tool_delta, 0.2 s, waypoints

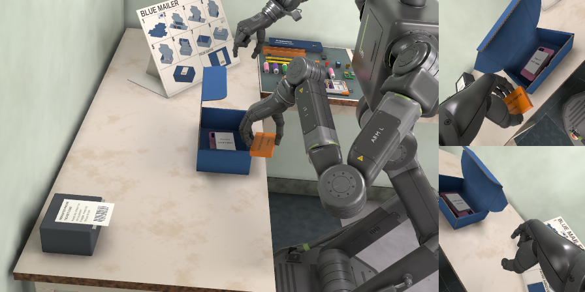R 144 692 1599, -15 99 -7, -90 -17 -40, 34, tips 15 13 124, 15 80 125, 6 44 75, -10 40 66, -22 40 59. L 178 737 1169, 12 99 -7, 95 -14 -27, 51, tips 15 -10 124, 21 -76 125, 4 -76 125, -12 -76 122, -28 -73 109. Base. Camera 1694, 5 55 83, 100 -9 0

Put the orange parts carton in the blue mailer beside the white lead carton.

R500500500500500500499t500499500i500500500m500500500r500500500l500500500 L541465497514501490485t499489500i500506499m500504499r500502500l500500500 B500500500
